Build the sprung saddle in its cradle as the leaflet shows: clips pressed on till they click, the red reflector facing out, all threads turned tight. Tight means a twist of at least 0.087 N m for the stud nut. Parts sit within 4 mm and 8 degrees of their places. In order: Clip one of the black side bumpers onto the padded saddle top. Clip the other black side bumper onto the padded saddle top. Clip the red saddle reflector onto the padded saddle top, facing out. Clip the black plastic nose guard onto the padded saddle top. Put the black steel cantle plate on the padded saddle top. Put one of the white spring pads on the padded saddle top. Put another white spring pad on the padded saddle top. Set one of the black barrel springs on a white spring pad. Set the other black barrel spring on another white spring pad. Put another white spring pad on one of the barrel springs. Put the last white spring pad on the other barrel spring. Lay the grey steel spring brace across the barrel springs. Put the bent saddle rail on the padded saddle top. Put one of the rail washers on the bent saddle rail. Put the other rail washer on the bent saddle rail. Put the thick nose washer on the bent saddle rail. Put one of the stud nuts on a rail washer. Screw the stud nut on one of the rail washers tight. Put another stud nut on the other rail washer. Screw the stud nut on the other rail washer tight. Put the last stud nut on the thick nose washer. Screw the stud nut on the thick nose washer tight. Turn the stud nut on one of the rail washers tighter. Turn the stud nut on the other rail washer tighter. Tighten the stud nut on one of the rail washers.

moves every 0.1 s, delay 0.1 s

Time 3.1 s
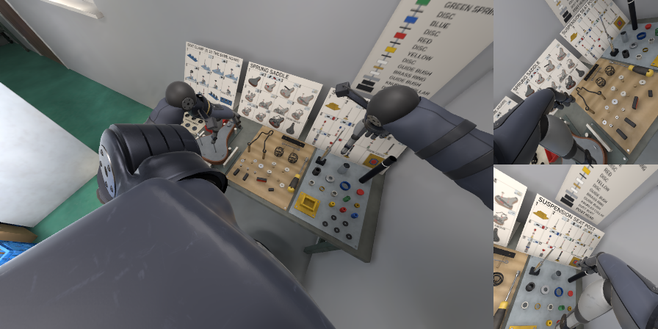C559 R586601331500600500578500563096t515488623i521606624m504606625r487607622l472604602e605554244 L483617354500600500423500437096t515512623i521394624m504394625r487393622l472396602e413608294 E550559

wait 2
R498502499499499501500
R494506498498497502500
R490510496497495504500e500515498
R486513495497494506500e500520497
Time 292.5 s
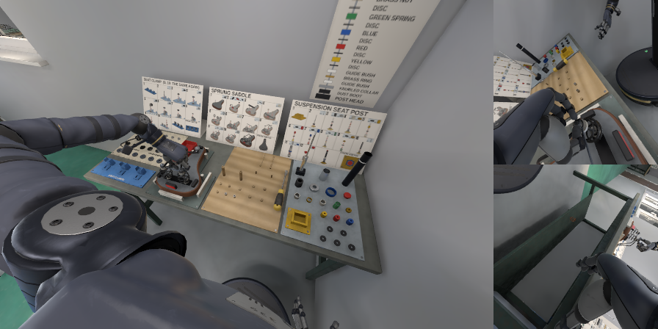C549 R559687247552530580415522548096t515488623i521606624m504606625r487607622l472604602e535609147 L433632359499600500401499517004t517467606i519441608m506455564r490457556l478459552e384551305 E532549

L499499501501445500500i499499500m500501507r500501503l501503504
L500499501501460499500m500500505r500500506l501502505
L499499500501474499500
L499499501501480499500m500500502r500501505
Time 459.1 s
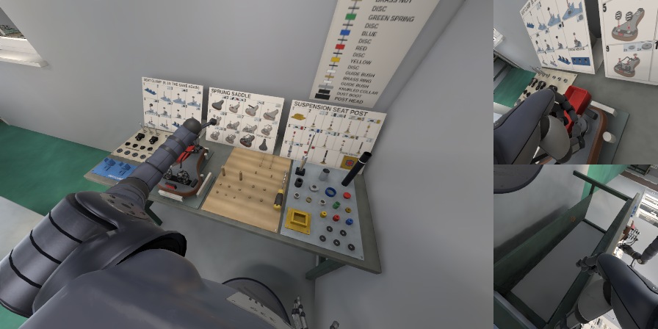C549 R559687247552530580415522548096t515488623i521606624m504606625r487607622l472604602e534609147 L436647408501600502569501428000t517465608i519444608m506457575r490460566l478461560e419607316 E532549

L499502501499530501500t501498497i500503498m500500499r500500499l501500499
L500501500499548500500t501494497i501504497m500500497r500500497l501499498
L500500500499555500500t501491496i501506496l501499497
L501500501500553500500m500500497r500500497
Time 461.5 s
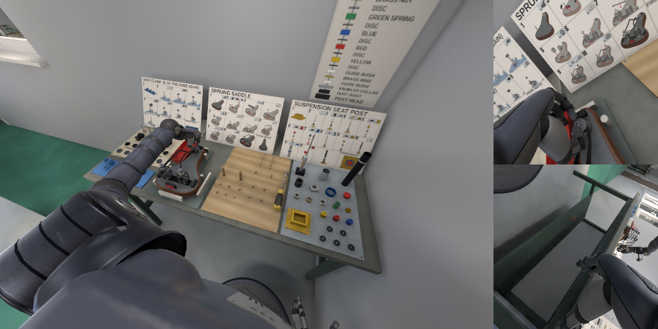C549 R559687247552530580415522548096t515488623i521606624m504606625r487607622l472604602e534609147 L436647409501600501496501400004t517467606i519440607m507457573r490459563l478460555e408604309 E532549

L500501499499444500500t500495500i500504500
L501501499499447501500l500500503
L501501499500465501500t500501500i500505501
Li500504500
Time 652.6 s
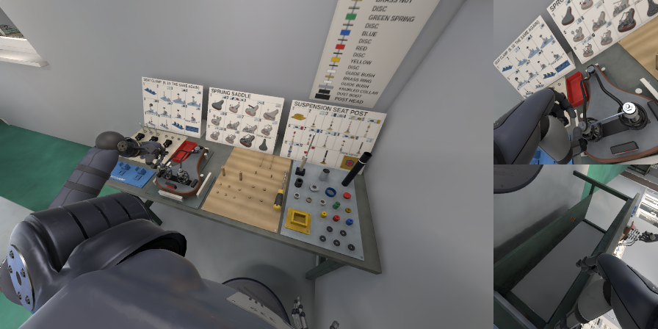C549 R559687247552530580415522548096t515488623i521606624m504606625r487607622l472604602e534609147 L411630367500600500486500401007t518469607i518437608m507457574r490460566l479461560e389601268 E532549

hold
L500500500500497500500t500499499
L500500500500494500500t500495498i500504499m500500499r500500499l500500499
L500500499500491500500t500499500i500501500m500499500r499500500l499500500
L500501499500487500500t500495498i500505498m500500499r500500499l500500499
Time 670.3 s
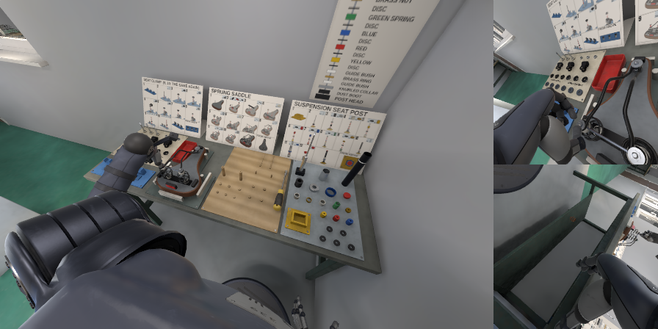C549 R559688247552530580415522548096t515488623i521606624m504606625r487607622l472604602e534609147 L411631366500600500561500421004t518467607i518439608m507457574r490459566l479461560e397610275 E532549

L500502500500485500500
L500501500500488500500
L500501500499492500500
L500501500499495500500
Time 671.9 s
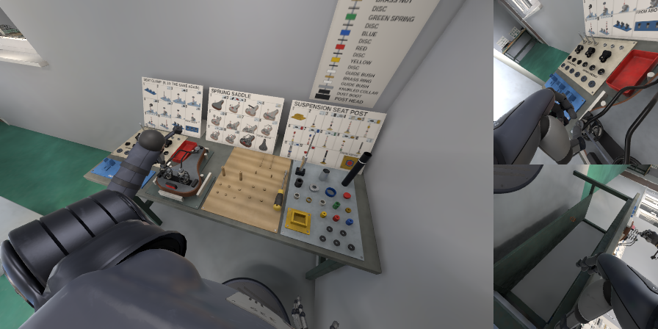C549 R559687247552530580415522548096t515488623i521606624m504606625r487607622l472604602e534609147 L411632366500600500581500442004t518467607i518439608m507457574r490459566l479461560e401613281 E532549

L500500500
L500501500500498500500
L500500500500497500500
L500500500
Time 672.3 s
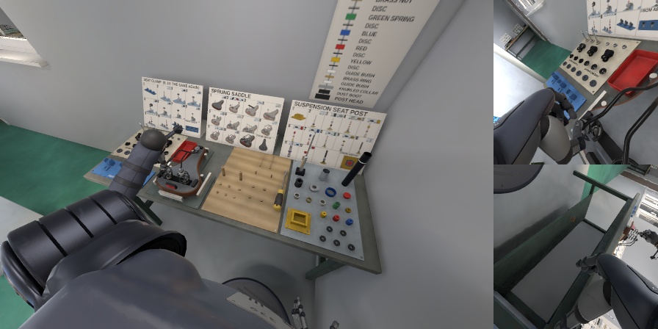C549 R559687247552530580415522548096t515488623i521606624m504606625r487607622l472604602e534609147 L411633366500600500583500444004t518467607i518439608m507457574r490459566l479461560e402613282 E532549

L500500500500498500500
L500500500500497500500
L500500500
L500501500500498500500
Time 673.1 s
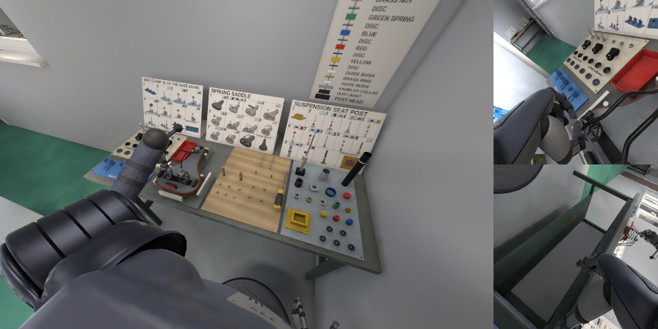C549 R559687247552530580415522548096t515488623i521606624m504606625r487607622l472604602e534609147 L411633366500600501587500451004t518467607i518439608m507457574r490459566l479461560e403614283 E532549

L500500500500498500500
L500501500500498500500t500496500i500504500
Lt500495500i500505500
L500500500500499500500i500505500
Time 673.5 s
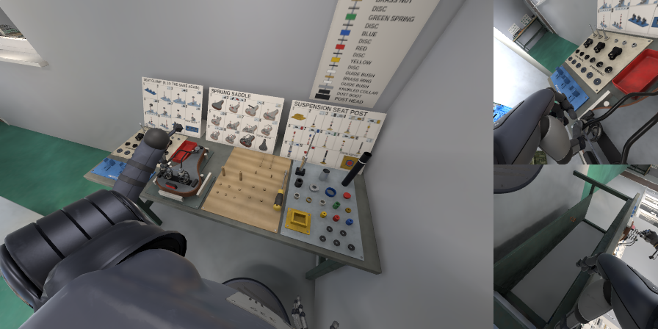C549 R559688247552530580415522548096t515488623i521606624m504606625r487607622l472604602e534609147 L411633366501600500588500453001t518465607i518442608m507457574r490459566l479461560e404614284 E532549

Lt500501500i501505500e497497502
Lt500502499i501505499
Lt501498497i501504497
Lt500496497m500500499r500500499l500500499
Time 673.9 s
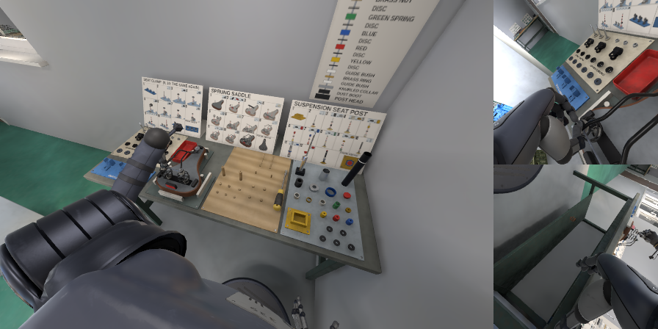C549 R559687247552530580415522548096t515488623i521606624m504606625r487607622l472604602e534609147 L411633366500600500589500454000t518467607i519446608m507457574r490459566l479461560e403613284 E532549

Lt500493498i500504498m500500498r500500498l500500498
Lt501494498m500500497r500500497l500500497
Lt501493497i501506497
Lt501492496i501507496m500500498r500500498
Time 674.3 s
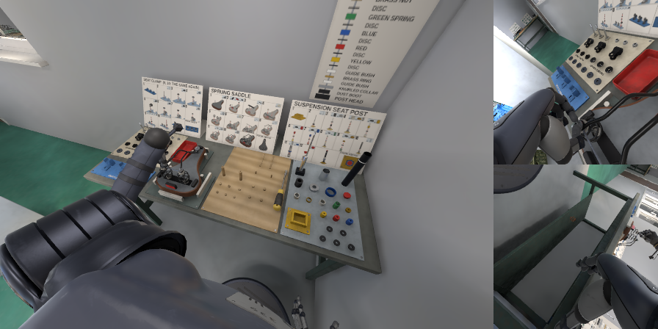C549 R559687247552530580415522548096t515488623i521606624m504606625r487607622l472604602e534609147 L411633366500600500589500454000t517465607i519445608m507457571r490460563l479461557e403613284 E532549

hold
Lt501491496i502508496m500500498l500499499
Lt501490495i502509495r500499499
hold
Lt501489495i501510494l501500499
hold
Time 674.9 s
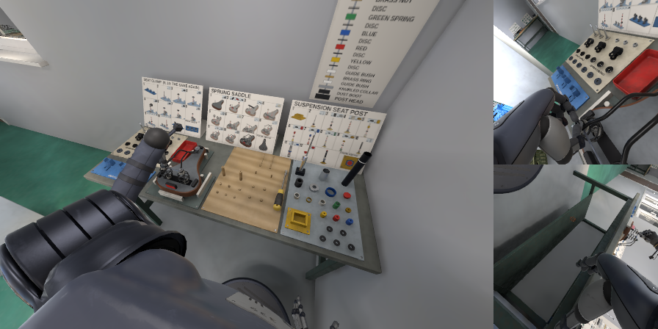C549 R559687247552530580415522548096t515488623i521606624m504606625r487607622l472604602e534609147 L411633366500600501589500454000t518465607i520445608m507457569r490459562l478460556e403613284 E532549

Lt501488494i502511493m500499499r499500499
hold
Lt502487493i503512492l500500499
hold
Lt502486492i503513491m500500499r500500499
hold
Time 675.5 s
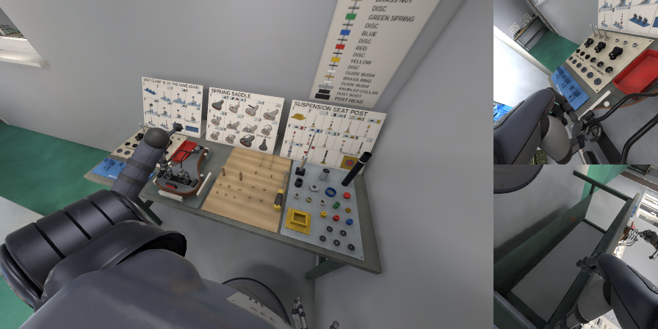C549 R559687247552530580415522548096t515488623i521606624m504606625r487607622l472604602e534609147 L411633366501600500589500454000t517465607i519445609m507456568r490459560l479460554e403613284 E532549

Lt502484491i503514490r500499499
hold
Lt502483490i503515489m500500499r500499499l500500499
hold
Lt502482489i503517488r500500499
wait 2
Lt503481488i504518486m500500499r500500499l500499499
hold
Lt503480487i504519485
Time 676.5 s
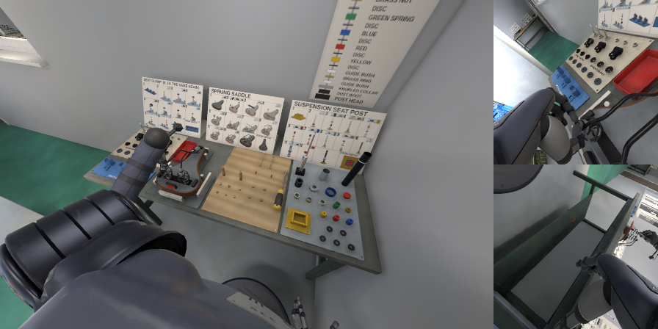C549 R559687247552530580415522548096t515488623i521606624m504606625r487607622l472604602e534609147 L411633366500600501589500454000t518465607i519445609m507456566r490458558l478459553e403613284 E532549

hold
Lt503478486i505520484m500500499r500499499
hold
hold
Lt503477485i505521483m500499499l501500499
hold
Lt504476484i506522482r500500499
hold
Lt504475483i506523481m500500499
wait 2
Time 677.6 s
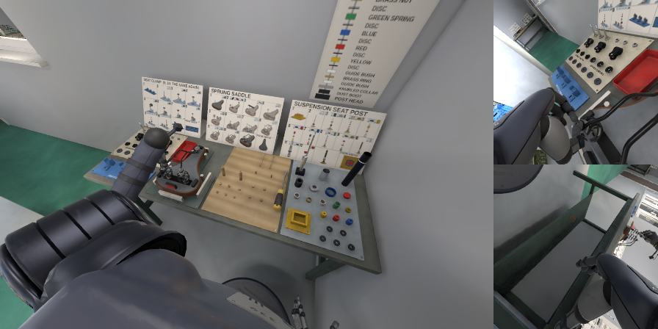C549 R559687247552530580415522548096t515488623i521606624m504606625r487607622l472604602e534609147 L411633366501600500589500454000t517465607i519445609m507455563r490458557l479459551e403613284 E532549

L500501500500509500500
L500501500500518500500
L500501500500522501500
L500501501500523501500
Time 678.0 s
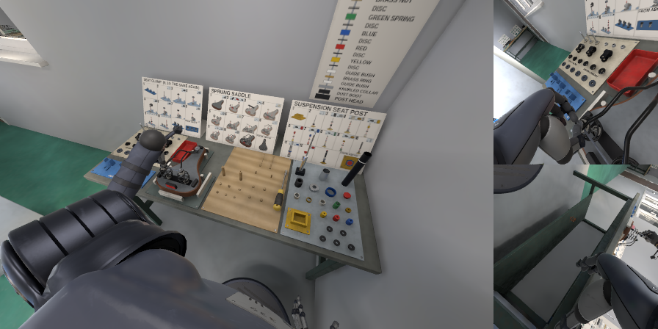C549 R559687247552530580415522548096t515488623i521606624m504606625r487607622l472604602e534609147 L411633366500600500577500436000t519465607i519445609m507455563r490458557l479459551e400612280 E532549

L500501501500523500500
L500501501500523500500
L501501501500523500500
L501501501500521500500e490490486
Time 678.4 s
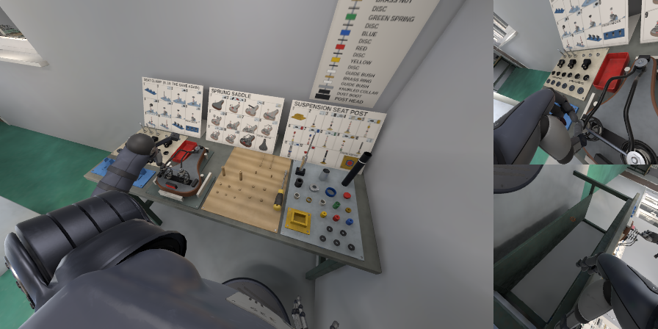C549 R559687247552530580415522548096t515488623i521606624m504606625r487607622l472604602e534609147 L410633366500600500555500417000t521465608i518445609m507455563r490458557l479459551e396610275 E532549

L501501501500513500500
L502501501500505500500t499475482i506524479r500499499l500499499
hold
hold
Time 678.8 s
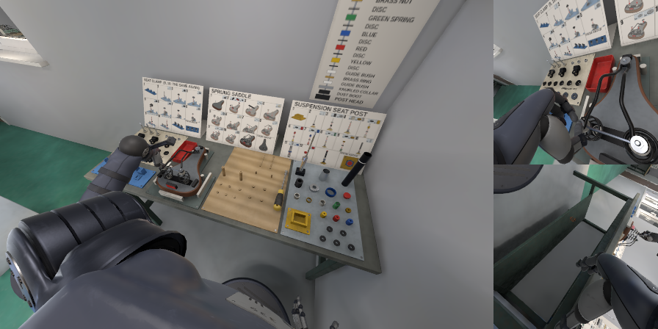C549 R559688247552530580415522548096t515488623i521606624m504606625r487607622l472604602e534609147 L410633366500600500542500409000t521465608i518445609m507455563r490457556l478458551e394607271 E532549

hold
hold
hold
hold
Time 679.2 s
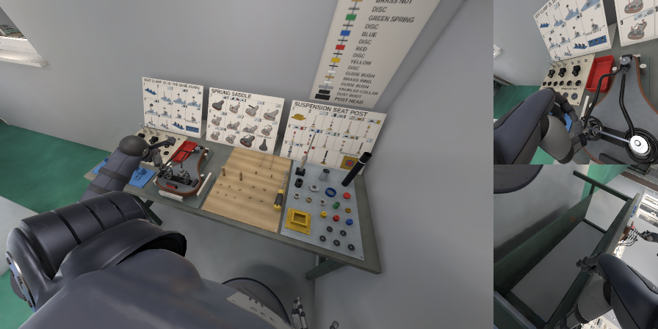C549 R559688247552530580415522548096t515488623i521606624m504606625r487607622l472604602e534609147 L410633366500600500542500409000t521465608i518445609m507455563r490457556l478458551e394607271 E532549

hold
hold
hold
L501500500
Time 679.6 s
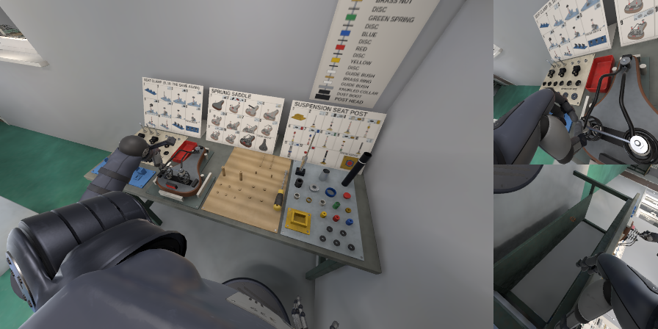C549 R559688247552530580415522548096t515488623i521606624m504606625r487607622l472604602e534609147 L410633366500600500542500409000t521465608i518445609m507455563r490457556l478458551e394607271 E532549

hold
hold
hold
L500500500t498475482i506524478
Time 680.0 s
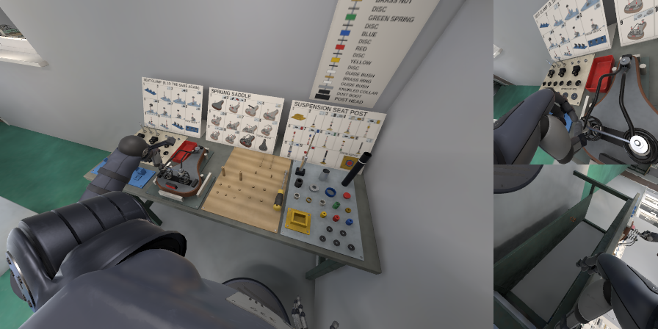C549 R559688247552530580415522548096t515488623i521606624m504606625r487607622l472604602e534609147 L410633366500600500542500409000t521465608i518445609m507455563r490457556l478458551e394607271 E532549

hold
hold
hold
hold
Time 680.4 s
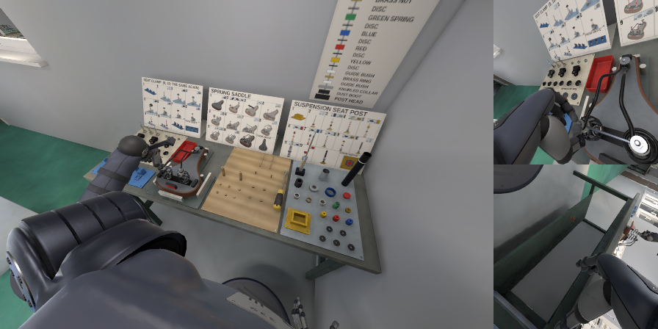C549 R559688247552530580415522548096t515488623i521606624m504606625r487607622l472604602e534609147 L410633366500600500542500409000t519465608i518445609m507455563r490457556l478458551e394607271 E532549

Lt500485491i504515489
Lt500499499i500502499
Lt500501500i500499500
Lt500503500i500497500
Lt500504500i499495500
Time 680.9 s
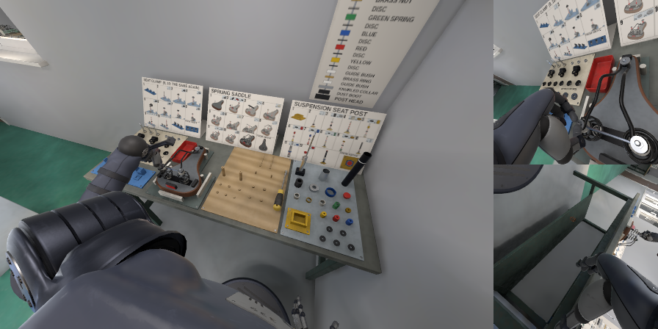C549 R559688247552530580415522548096t515488623i521606624m504606625r487607622l472604602e534609147 L410633366500600500542500409001t519465608i518445609m507455563r490457556l478458551e394607271 E532549

Lt500506500i499492499m500501502r500501502l500501501
Lt499503499i499494499m500501506r500503503l500502504
Lt499500499i500497499r500502507l501503504
Lm499500506r500500505l501502505
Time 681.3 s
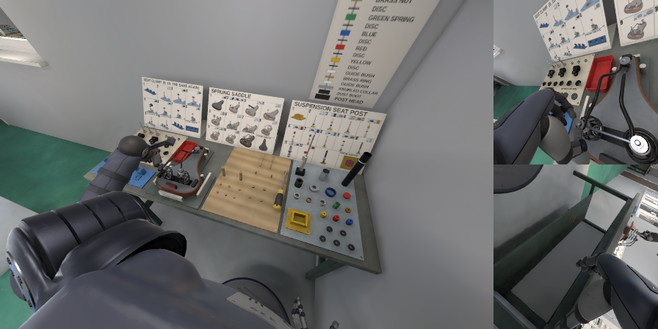C549 R559688247552530580415522548096t515488623i521606624m504606625r487607622l472604602e534609147 L410633366500600500542500409009t518470607i518437608m507456568r490459559l478460554e394607271 E532549

Lm499500506r500500503
L501499500r500500502
L502497501r500500502l500500502
L502495501i500501500
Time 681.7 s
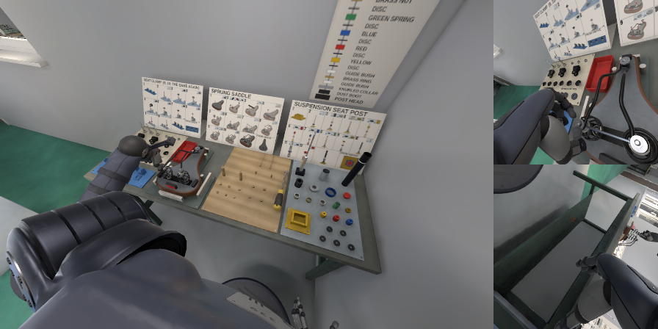C549 R559688247552530580415522548096t515488623i521606624m504606625r487607622l472604602e534609147 L410632366500600500542500409007t518469607i518437608m506456573r490459563l479461557e394607271 E532549

L501493500m500500501r500500502l500500502
L500494500l500500502
L500497500
Lr500501501
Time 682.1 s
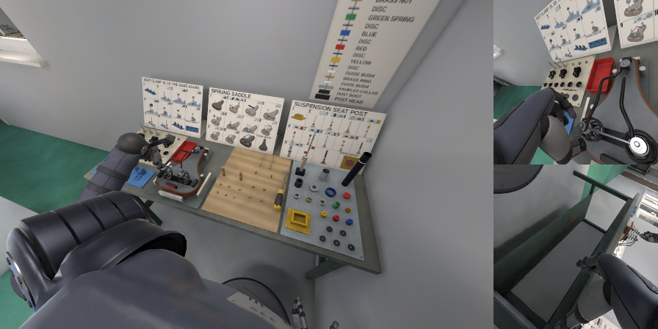C549 R559688247552530580415522548096t515488623i521606624m504606625r487607622l472604602e534609147 L411630366500600500542500409007t518469607i518437608m506456574r490459566l478461560e393607272 E532549

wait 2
L504495499500504500500
L508491498500508500500
L512491496500512500500
L516493495500516500500
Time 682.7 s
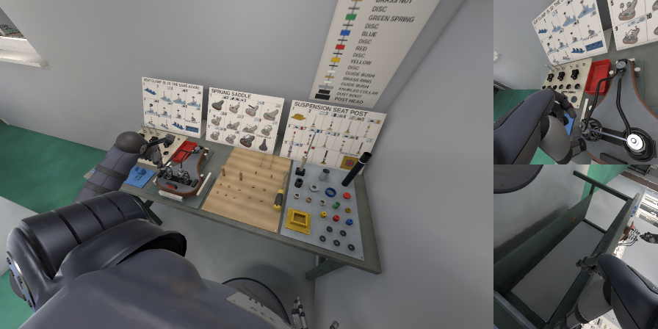C549 R559688247552530580415522548096t515488623i521606624m504606625r487607622l472604602e534609147 L413628366500600500534500406007t518469607i518437608m506456574r490460566l478461560e392605271 E532549

L521495494500520500500
L523497493500523500500
L524499493500525499500
L524500493500525499500
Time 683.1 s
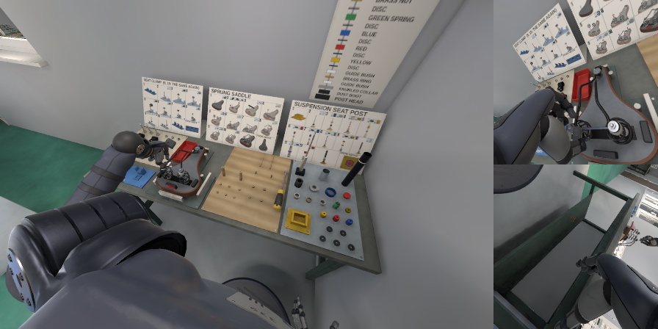C549 R559688247552530580415522548096t515488623i521606624m504606625r487607622l472604602e534609147 L422626363500600500504500400007t518469607i518437608m506456574r490460566l478461560e390603269 E532549

L522502494500522500500
L519505494500518500500e495493499
L515507496500514499500
L510508497500510499500
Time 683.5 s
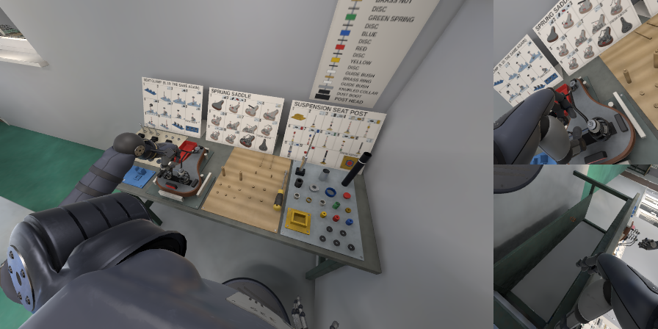C549 R559688247552530580415522548096t515488623i521606624m504606625r487607622l472604602e534609147 L430627361500600500476500403007t518469607i518437608m506456574r490460566l478461560e389601269 E532549

L505506498
hold
hold
hold
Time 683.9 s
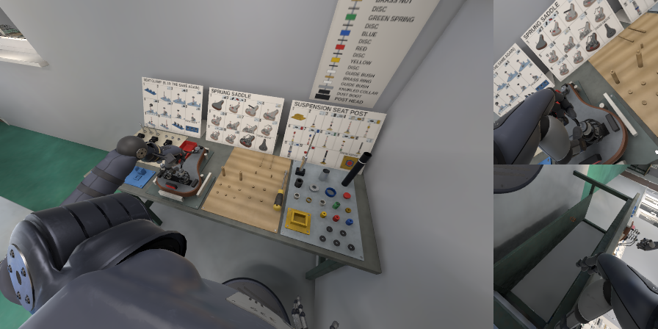C549 R559688247552530580415522548096t515488623i521606624m504606625r487607622l472604602e534609147 L433629360500600500468500405007t518469607i518437608m506456574r490460566l478461560e388601269 E532549

L499504501t500498499i500502499
L499509501t501495498i501505498m500500498r500500498l501500498
L500509500t500498499i500503499m501500500r499500500l501500500
L500506500t500494498i501506498m500500498r500500498l500499498
L500503500t499498501i500504501m500500501r500500501l500500501
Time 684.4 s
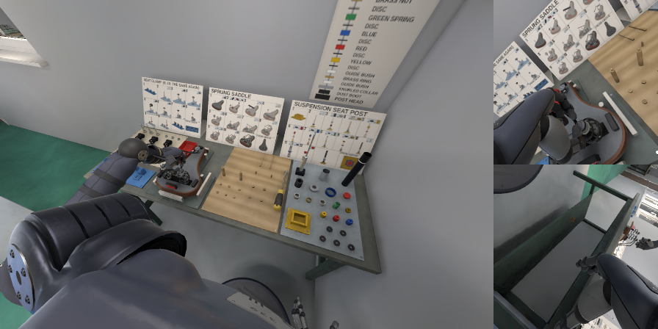C549 R559688247552530580415522548096t515488623i521606624m504606625r487607622l472604602e534609147 L433632360501600500468500405002t518466605i518441607m507456573r490460565l479461559e389602268 E532549

hold
Lt500504502i500503502
Lt500504501i500504501m500500501
Lt500501500i500502499
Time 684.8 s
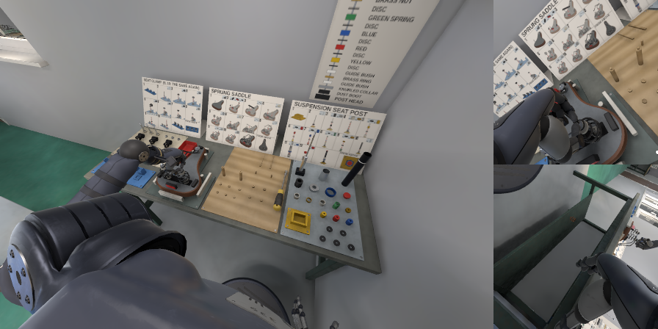C549 R559688247552530580415522548096t515488623i521606624m504606625r487607622l472604602e534609147 L433633360500600500468500405000t517464606i519445608m506457574r490460566l479461560e389602268 E532549

Lt501490495i502510493m500500499r500500498l500500499
Lt503480488i504517486m500500497r500500497l501500497
Lt503477485i505521483
Lt503478485m500500497r500500497l501499497
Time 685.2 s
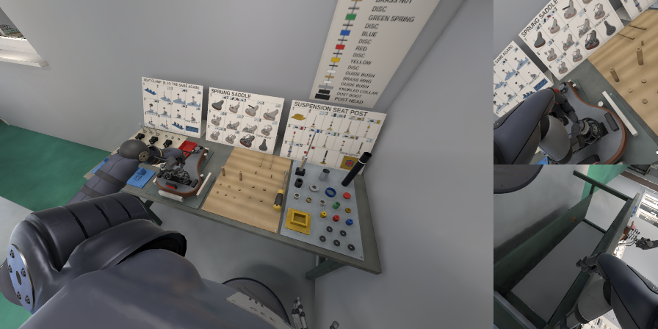C549 R559688247552530580415522548096t515488623i521606624m504606625r487607622l472604602e534609147 L433633360500600500468500405000t518464605i519445608m506457572r490460564l479461558e389602268 E532549

Lt503477484i505522482m500500497r500500497l501500497
Lm500500497
Li505523481m500500497r500500497l500500498
L500500500t503479486i505521484l500500498
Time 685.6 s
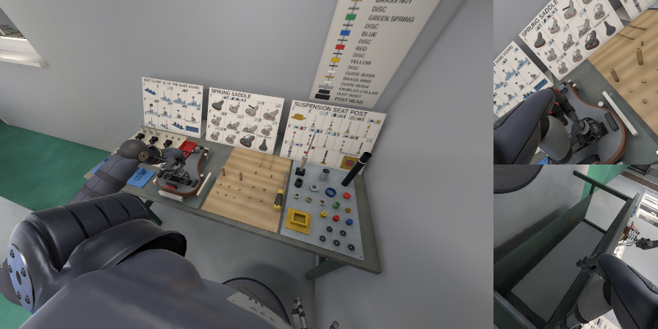C549 R559688247552530580415522548096t515488623i521606624m504606625r487607622l472604602e534609147 L432633360500600500468500405000t518463606i519445609m507457569r491460561l480461555e389602268 E532549

Lt501490494i502511493m500500499r500500499l500500499
Lt500501500i500500499m500500502r500500502l500500501
Lt500502500i500498500m500500502r500500502
Lt500504500i500497500
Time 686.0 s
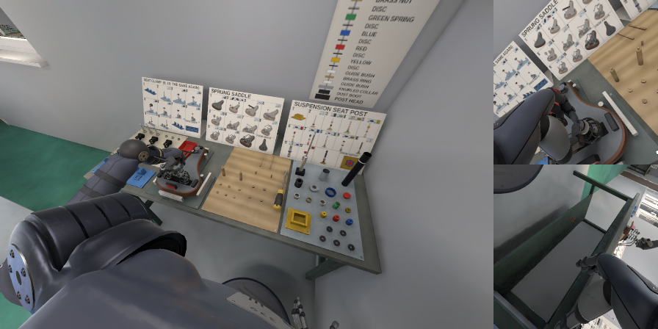C549 R559688247552530580415522548096t515488623i521606624m504606625r487607622l472604602e534609147 L432633360500600500468500405000t518463606i519445609m507457568r491460560l479461554e389602268 E532549

Lt500505500i499495500
Lt500506501i499493500m500500502r500500502l500500502
Lt500503500i499495499m500500503r500500503l500500503
Lm500500504r499499503
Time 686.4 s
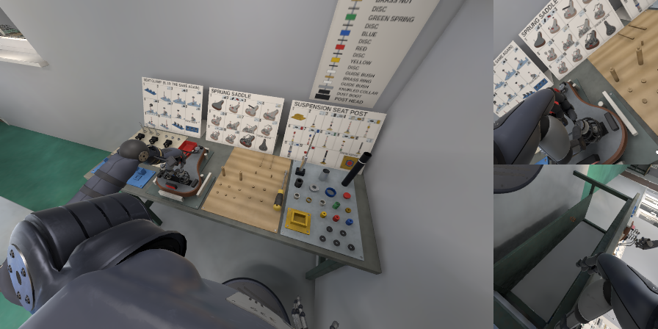C549 R559688247552530580415522548096t515488623i521606624m504606625r487607622l472604602e534609147 L432633360500600500468500405007t518469606i518438608m507457571r491460563l479461556e389602268 E532549

Lr500500502
Lm500500502r500500502l500500502
Lr500500502
hold
L500498500t500500501
L500495500
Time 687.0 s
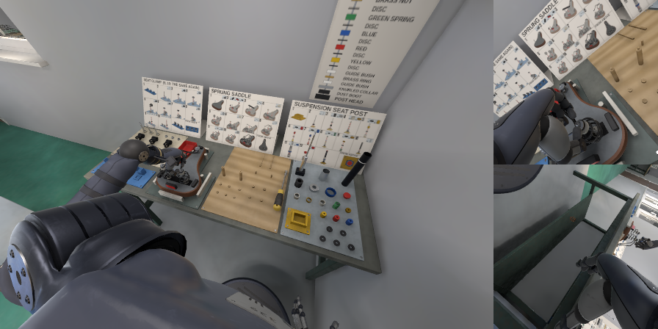C549 R559688247552530580415522548096t515488623i521606624m504606625r487607622l472604602e534609147 L432633360500600500468500405007t518469606i518437608m507457574r490460566l478461559e389602268 E532549

L500493500
L500493500
L500495500
hold
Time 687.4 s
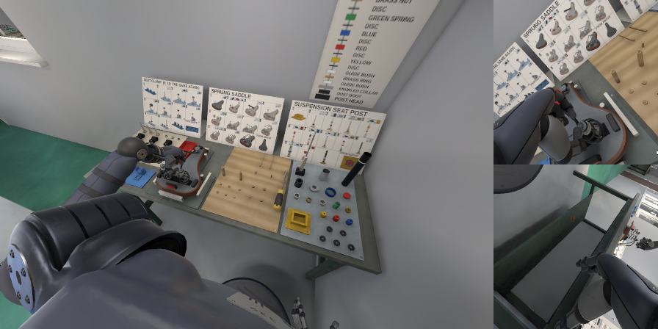C549 R559688247552530580415522548096t515488623i521606624m504606625r487607622l472604602e534609147 L432630360500600500468500405007t517469607i518437608m507457574r490460566l478461559e389601269 E532549

hold
L501504499t500498500i500502500
L501508498500499500500t500496499i500503499
L501508499t500499500i500501500
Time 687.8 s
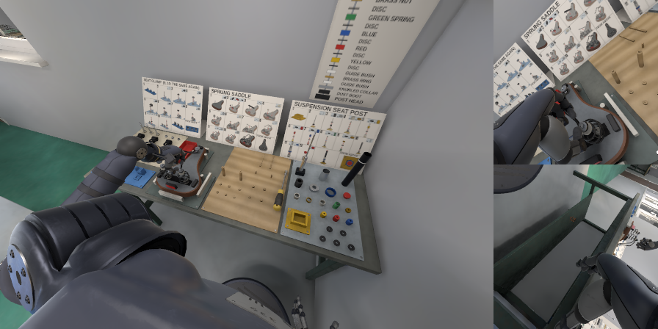C549 R559688247552530580415522548096t515488623i521606624m504606625r487607622l472604602e534609147 L433631360500600500468500405006t518468607i518438608m507457574r490460566l478461559e389602268 E532549

L500506500500499500500t501495498i501504498m500500499r500500499l501500499
Lt500499500i500503500m500500501r500500501l501500500
Lt500497500i501504501r500500501
Lt499503500i500503501r500500501l500500501
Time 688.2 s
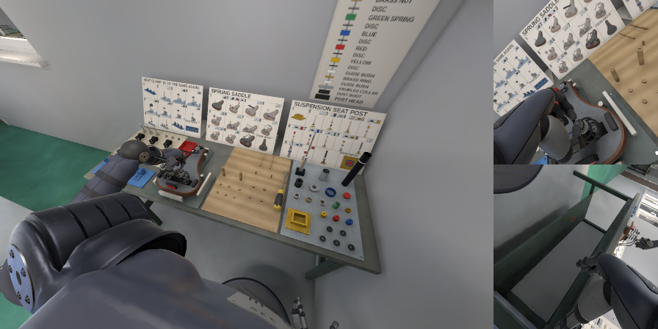C549 R559688247552530580415522548096t515488623i521606624m504606625r487607622l472604602e534609147 L433633360500600500469500405001t518465606i518441607m507457574r490460566l479461559e389602267 E532549

Lt500503500i501504500
Li500505500
Li500505500
Lt501492497i501507496m500500498r500500498l500500499
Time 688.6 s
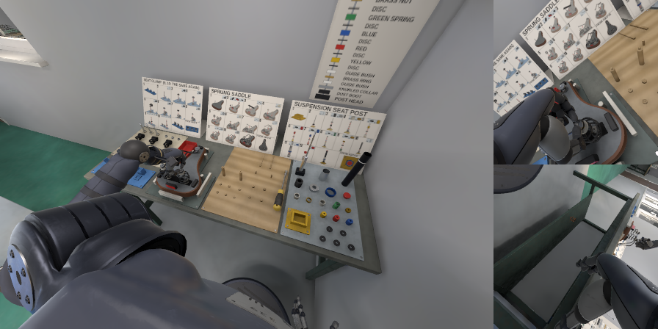C549 R559688247552530580415522548096t515488623i521606624m504606625r487607622l472604602e534609147 L433633360501600500469500405002t518468606i519445608m507457574r490460567l479461560e389602267 E532549

Lt502483491i504514488m500500497r500500497l500500497
Lt503476486i505520482m500500497l501500497
Lm500500497r500500497
Lt503477486i506523482m500500497r500500497l501499498
